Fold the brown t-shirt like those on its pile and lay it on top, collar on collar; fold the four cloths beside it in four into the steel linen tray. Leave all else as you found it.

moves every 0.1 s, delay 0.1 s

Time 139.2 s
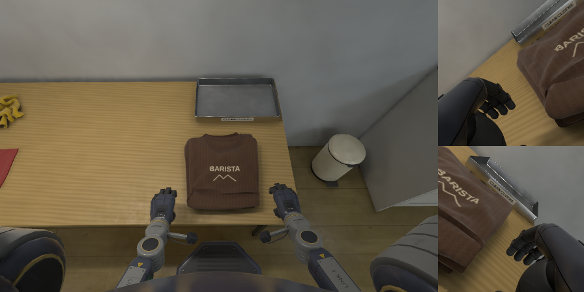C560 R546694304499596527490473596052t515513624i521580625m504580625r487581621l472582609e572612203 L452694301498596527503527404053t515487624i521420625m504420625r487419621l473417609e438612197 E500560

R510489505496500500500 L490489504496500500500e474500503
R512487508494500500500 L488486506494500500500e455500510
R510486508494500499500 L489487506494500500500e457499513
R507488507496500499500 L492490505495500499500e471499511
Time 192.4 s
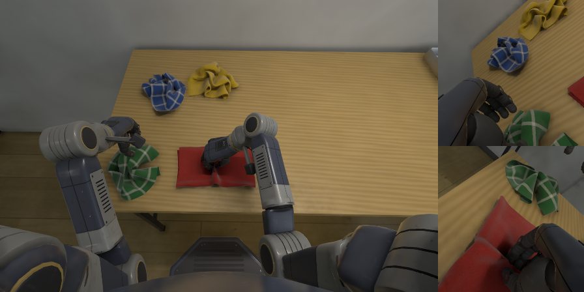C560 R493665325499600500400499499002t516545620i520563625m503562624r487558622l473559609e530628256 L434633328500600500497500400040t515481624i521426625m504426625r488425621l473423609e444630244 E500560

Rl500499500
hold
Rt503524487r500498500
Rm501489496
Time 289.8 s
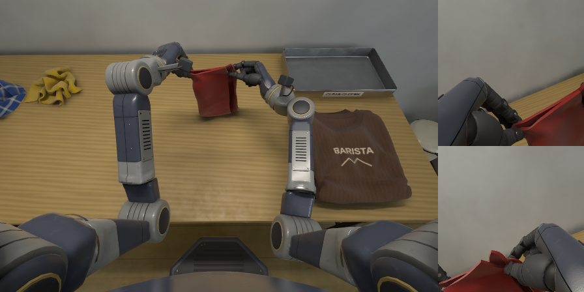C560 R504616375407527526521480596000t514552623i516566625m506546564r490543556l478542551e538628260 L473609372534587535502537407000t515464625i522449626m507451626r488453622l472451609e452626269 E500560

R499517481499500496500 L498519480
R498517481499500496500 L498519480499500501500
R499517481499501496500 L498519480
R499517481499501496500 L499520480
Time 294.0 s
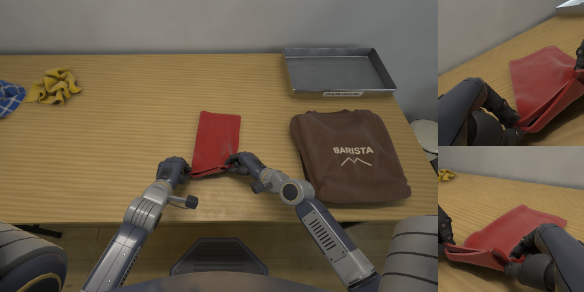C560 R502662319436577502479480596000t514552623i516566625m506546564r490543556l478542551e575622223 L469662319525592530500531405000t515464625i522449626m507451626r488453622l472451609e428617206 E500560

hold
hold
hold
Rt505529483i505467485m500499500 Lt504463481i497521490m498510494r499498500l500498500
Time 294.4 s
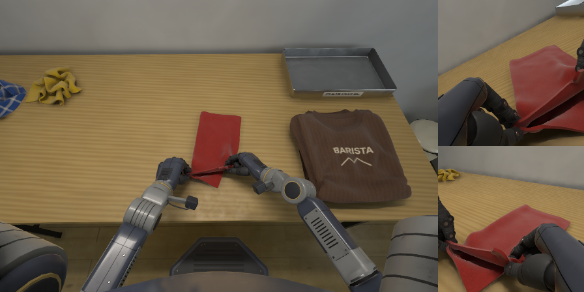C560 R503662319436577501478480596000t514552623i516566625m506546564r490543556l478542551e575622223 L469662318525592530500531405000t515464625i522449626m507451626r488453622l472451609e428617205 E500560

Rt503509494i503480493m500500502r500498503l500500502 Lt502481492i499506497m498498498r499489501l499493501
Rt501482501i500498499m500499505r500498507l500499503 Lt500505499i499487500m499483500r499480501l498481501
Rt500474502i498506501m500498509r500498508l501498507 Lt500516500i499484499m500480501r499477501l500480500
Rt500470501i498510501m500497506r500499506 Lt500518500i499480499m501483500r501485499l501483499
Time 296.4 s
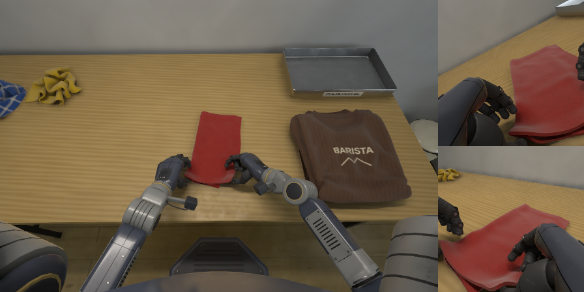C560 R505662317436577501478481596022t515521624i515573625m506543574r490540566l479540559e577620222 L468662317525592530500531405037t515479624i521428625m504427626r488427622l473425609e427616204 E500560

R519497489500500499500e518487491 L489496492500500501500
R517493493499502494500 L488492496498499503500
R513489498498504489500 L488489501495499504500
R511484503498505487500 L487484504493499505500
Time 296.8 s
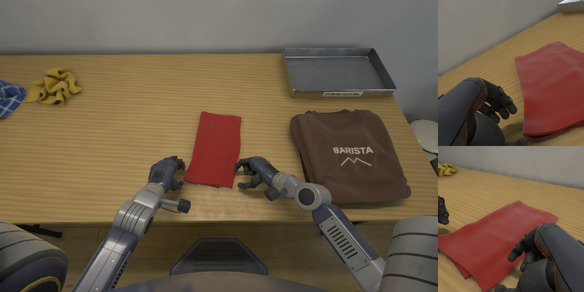C560 R512660314443582502480484597022t515521624i515573625m506543574r490540566l479540559e579617218 L462659316522594527500528404037t515479624i521428625m504427626r488427622l473425609e424615204 E500560

R509480505498506486500 L488481505493499505500
R509478506497506485500 L489479506494499505500
R509478507497506484500 L490478507493500506500e503514522
R509479508498506485500 L492479508493500506500
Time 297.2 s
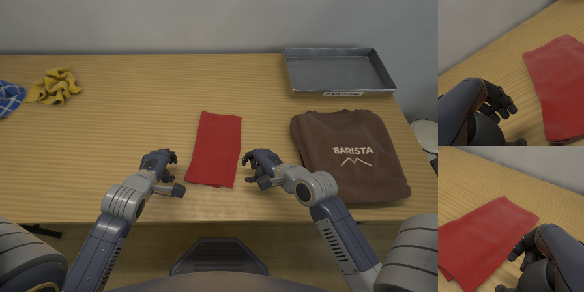C560 R517651317463593503486491599022t515521624i515573625m506543574r490540566l479540559e571622219 L457651318514598517499518402037t515479624i521428625m504427626r488427622l473425609e425619211 E500560

R508480510498506485500 L492481510493499506500
R508481514497506485500 L492481513493499506500
R507481516497506485500 L493481515493499505500
R506482516498506486500 L494483515494499505500
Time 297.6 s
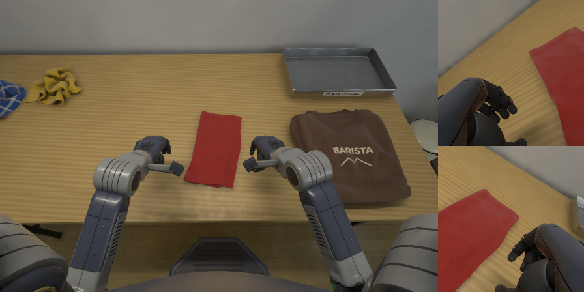C560 R522643323484599502494497600022t515521624i515573625m506543574r490540566l479540559e559628231 L454643323506600507499507400037t515479624i521428625m504427626r488427622l473425609e432627226 E500560

R504484515498505488500 L495485514495499505500
R503488512498503490500 L497488511496500504500
R502491508499502493500 L498491507497500502500
R501495504500501496500 L499494503
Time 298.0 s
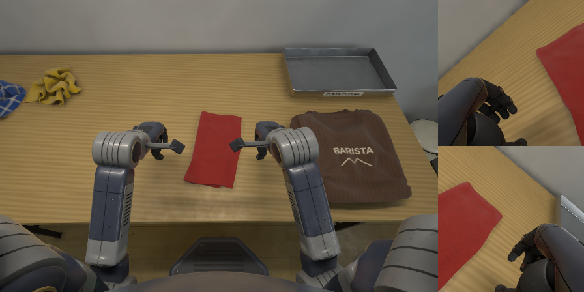C560 R524637328499600500500500600022t515521624i515573625m506543574r490540566l479540559e547630241 L452638328500600501499501400037t515479624i521428625m504427626r488427622l473425609e440630238 E500560

hold
R500500499500500500500
L500500499
hold
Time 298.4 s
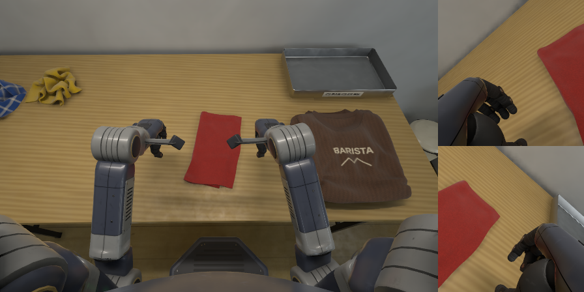C560 R524637328500600500500500600022t515521624i515573625m506543574r490540566l479540559e546630242 L452637328500600501499501400037t515479624i521428625m504427626r488427622l473425609e441630240 E500560

Lt500503501i500495501m500505498r500501499
Lt499513502i498484502m500517487r500513493l501506499
Lt500525501i496477501m501527469r502529475l505525490
Lt500528498i495473497m502524460r502531456l507535472
Lt500521496m501511468r503518455l504527458
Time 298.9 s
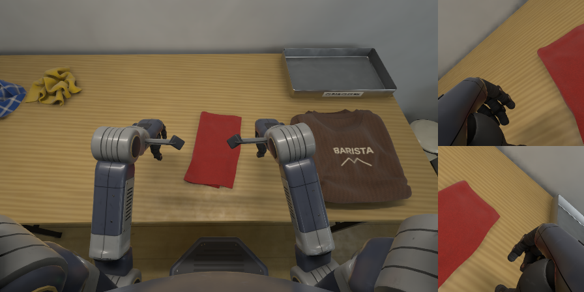C560 R524637328500600500500500600022t515521624i515573625m506543574r490540566l479540559e546630242 L452637328500600501499501400053t515497626i518408627m505451603r488450606l475442604e441630239 E500560

R501499499 Lm501501481r501505474l502511466
Lt500504499m500500490r500500491l500501482
Lr500500498
R499500500t500503500i500497500 L501499499t500490502i499509502r500499496l501499495
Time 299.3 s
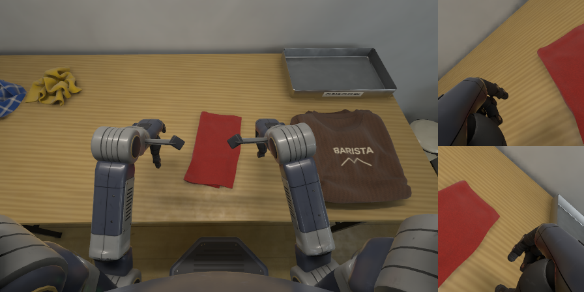C560 R524637328500600500500500600022t515521624i515573625m506543574r490540566l479540559e546630242 L452637328500600501499501400072t515513623i516395624m506456576r490461570l478462564e441630239 E500560

R498500506500498501500t500507499i500492499m500500499 L506500497499502500500t500483502i499518502m500500499
R497500513499496502500t500502500i500497500m500501500 L513500495499505499500t500486501i500516501
R495501521499493504500t500509498i501491498m500500499r500500499 L520502492499508497500t500490500i500511500l500500499
R494503528499491505500t500498501i500502501m500500501r500500501 L525503490499511496500t500491500i500510500
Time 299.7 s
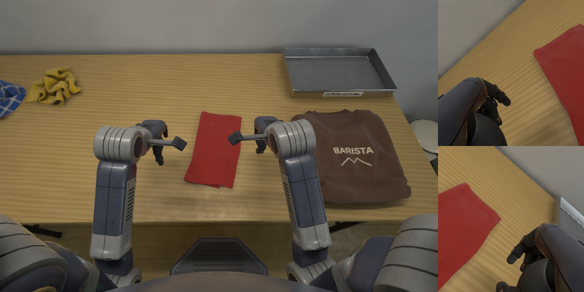C560 R523637333497600499496501600015t515525624i515568625m506543574r490540566l479540559e541630247 L456637327501600499494500400048t515497625i515412626m506457574r490460566l479460560e440630239 E500560

R493505532499489506500 L530505489499513496500t500488500i500512500
R492507533499488507500i499505501r500500501 L532508489498514496500t500490500i500511500
R492509532500488507500 L533510490498514495500t500491500i500511500
R493511530500488507500e484491527 L533511490498514495500t500492500i500506500
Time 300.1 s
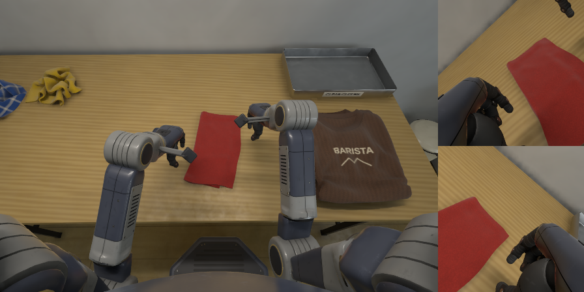C560 R520640347488599495479502598017t515524625i515570626m506543574r490540566l479540559e533628259 L469640323507600496475498403030t515485625i515424626m506457574r490460566l479461560e439630237 E500560

R493513528499488507500 L533512490499515495500t500499499i500504499
R493513526499489507500 L531513492499514495500t501486497i502517496m500500498r500499498l500500498
R494514523499491505500 L531514493498513495500t500498500i500502500m500499500r500499500l500501500
R494516521500494504500 L531515494498513495500t501487498i501511498m500500499r500500499l500500499
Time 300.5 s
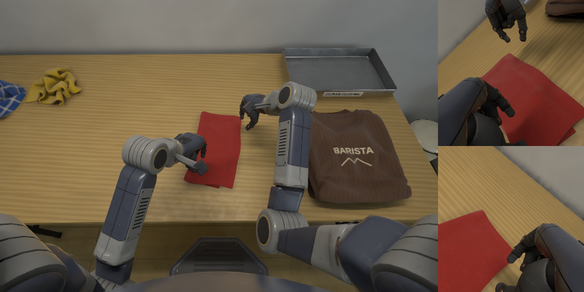C560 R516646359480597490462501593018t515524625i515570626m506543574r490540566l479540559e528623271 L483646319513599491455498411014t515475623i516437624m506457573r490460565l479461559e438630237 E500560

R493518519501497502500 L530518494499512496500t500502501i499492502m500500501r500500501l500500501
R494521517 L529521494499510496500i499494501
R494522514 L527522495499509497500m500500501
R495521511 L523521497500509497500
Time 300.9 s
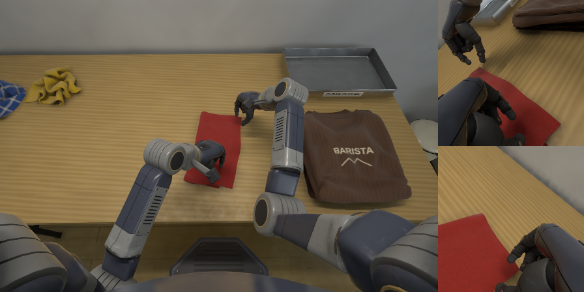C560 R513654367478597489458500591018t515524625i515570626m506543574r490540566l479540559e528621276 L496654316516598486440499420015t515474624i515432625m506456574r490459566l478461559e438630239 E500560

R497517507 L518517498500507497500
R498512504 L512513498500504498500t500501500
R498506502500500500500 L506506498500502499500
hold
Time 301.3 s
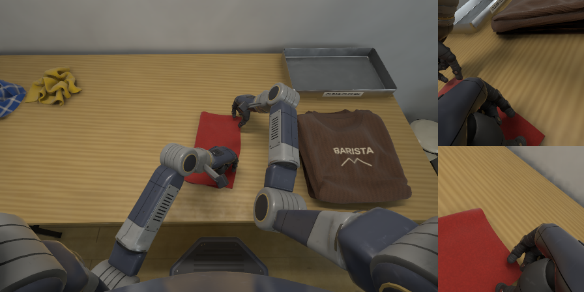C560 R512661370478597489458500591018t515524625i515570626m506543574r490540566l479540559e528620277 L503662316518597484433500426017t515476624i515430625m506456574r490459566l478461560e439630240 E500560

hold
hold
hold
R500503499 L500503500
R500507499 L500507500
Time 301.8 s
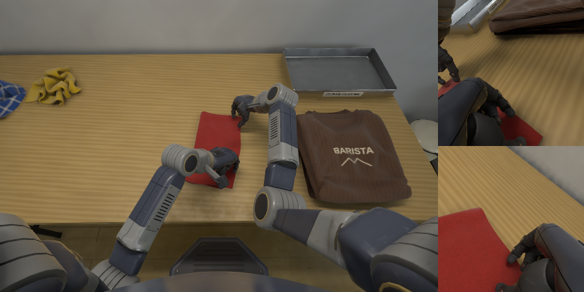C560 R512662371478597489458500591018t515524625i515570626m506543574r490540566l479540559e528620277 L504662316518597484433500426018t515476624i515430625m506456574r490459566l478461560e439630240 E500560

R501508499 L499509499
R501508499 L499509499
R500508499 L499508500
R500508499 L499507499
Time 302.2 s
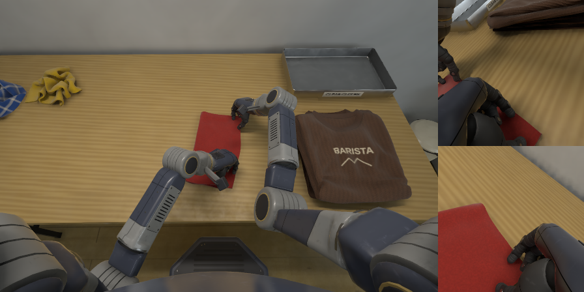C560 R512665371478597490458500591018t515524625i515569625m506543574r490540566l479540559e528620277 L503666316518597484433501426018t515476624i515430625m506456574r490459566l478461560e439630239 E500560

L499505499
hold
hold
Rt500507499i500496500 Lt499496500i500505500
hold
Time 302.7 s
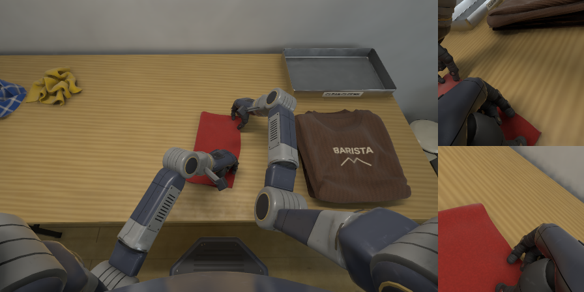C560 R512666372477597490458499591017t515523625i515569625m506543574r490540566l479540559e528620278 L503666317518597484433501426018t516476624i515430625m506456574r490459566l478461560e439630240 E500560

Rt500507500 Li500505500
R501506497i500496500 L500504499t499496500i500506500
Rt500503500i500496500 Lt499496500i500506500
Rt499505500i499500500 Lt499496500i501507500
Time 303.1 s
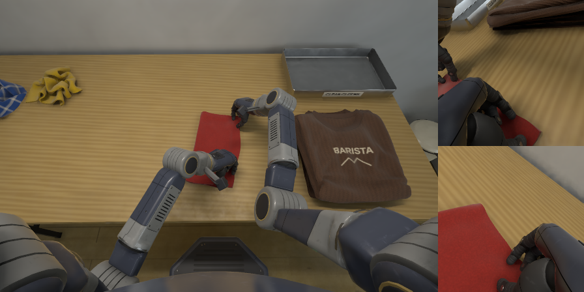C560 R512666372477597491458499591010t516530625i516567625m506543574r490540566l479540559e528620278 L503666317519597484433501426013t516474624i515435626m506456574r490459566l478461560e439630240 E500560

Rt499505500 Lt499495500i501508499
Rt499505500 Lt499495500i501509499
Rt500506499 Lt499495500i501509499
Rt500507499 Lt499494499i501508499
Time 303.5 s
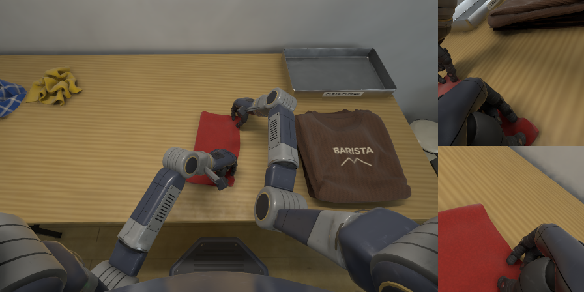C560 R512666372477597491458499591007t516533625i515567625m506543574r490540566l479540559e528620278 L503666317519597484433501426007t517470625i515440626m506456574r490459566l478461560e439630240 E500560

Lt498494500i500503499
R501506497t499505500 Lt498494499
Rt499505500 Lt498495500
Rt499505500 Lt499493498i501509498
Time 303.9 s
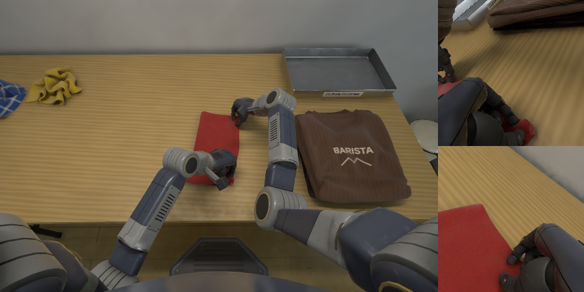C560 R512666372477597491458499591001t516539625i515567625m506543574r490540566l479540559e528620278 L503666317519597484433501426001t517465625i516443626m506456574r490459566l478461560e439630240 E500560

Rt500507499 Lt501480492i504523490m500500498r500500498l501500498
Lt503468483i508536480m500500497r500500497
Rt499506499 Lt503464480i508538476m500500497l501500497
Lt503465481i507537477m500500497r500500497
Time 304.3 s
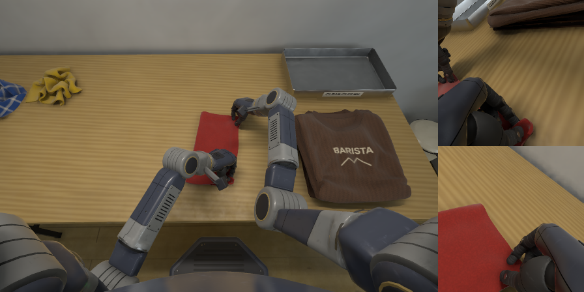C560 R512666372477597491458499591000t516544625i515567625m506543574r490540566l479540559e528620278 L503666317519597485433501426000t517462624i517446625m506456572r490459564l479461558e439630240 E500560

Rt501513494i502486496m500500498r500500498l500500499 Lm500500497r500500497l501500497
Rt503526486i504472490m500500497r500500497l500500497 Lm500500497r500500497
Rt505533479i507465483m500500497l501500497 Lt503465481m500500497r500500497l500500498
R500502497t504527482i506470485m500500497r500500497 L499501498m500500497r500500497l500500498
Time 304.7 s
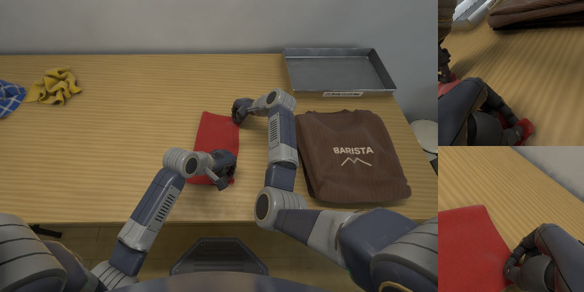C560 R512666372477597490458499591000t516553621i516560623m506543572r490540564l478540557e528620278 L503666317519597484433501426000t517462623i516446625m506456568r490460561l480461555e439630240 E500560

R499497497m500500497r500500497l501501498 L498496498m500500497l500500498
R498493498m500500497l500500498 L497492499m500500497r500499498l500499498
R497490499m500500497r500500497l500500498 L497489499m500500497
R496487499m500500497r500500497l500500498 L497488500m500499498r499499498
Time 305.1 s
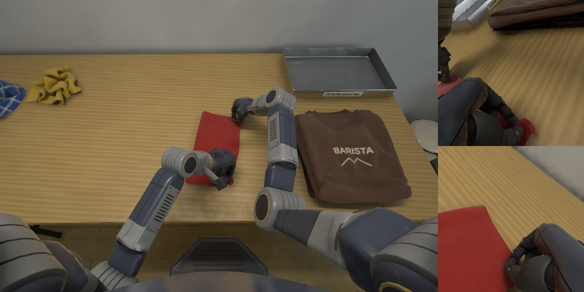C560 R511664371478597489458500591000t516554621i516561624m507544569r490540561l479540555e528620277 L502664316518597484433500426000t517461623i516446625m506456565r491459558l479460552e438630239 E500560

R496487499m500500497l500501498 L497488500r499499499l500499499
R497490499t499494504i500500502m500500506r500500506l500499506 L497490500m500499499
Lr500498499l500499499
Rt499492503i500498501 L500499499
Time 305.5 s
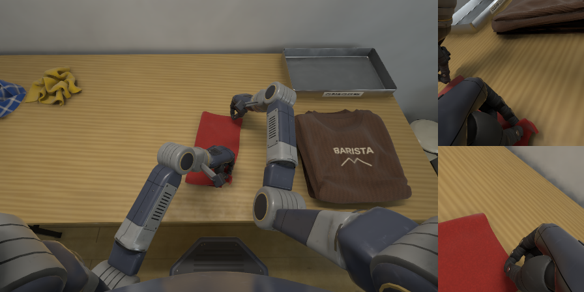C560 R510660371478597489458500591000t516550623i516562625m507543570r490540562l479539556e527620278 L501660316518597484433501426000t517461623i516446625m506455563r490458557l478459551e439630240 E500560

Rt499494501i500494500
Ri500493500
R501500499500501500500t500487500i500502500
R501500499501504500500t500480499i499512499
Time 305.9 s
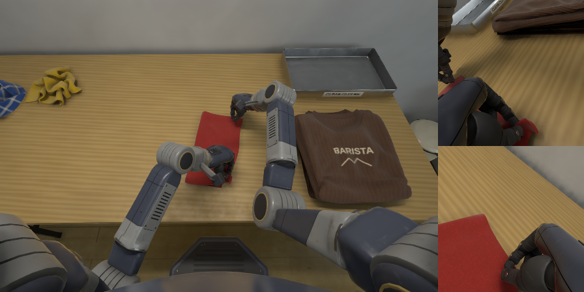C560 R510660371478597489458501591000t515543625i516557626m507544574r490540566l479539560e527620278 L501660316518597484433500426000t517461623i516446625m506455563r490457556l478459551e439630240 E500560

R502501498501507500500t500481499i499514499
R502502496501510500500
R503502496501512500500t500495500
R504502496501513500500
